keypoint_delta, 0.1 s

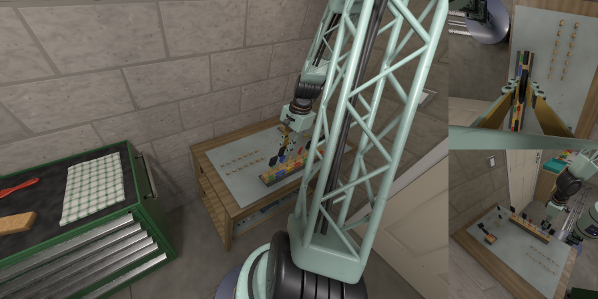R 324 624 640, 0 100 0, -48 0 88, 15. Base. Camera 860, 0 70 72, 100 0 0

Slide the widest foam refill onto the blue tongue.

R500505500493500514507500486
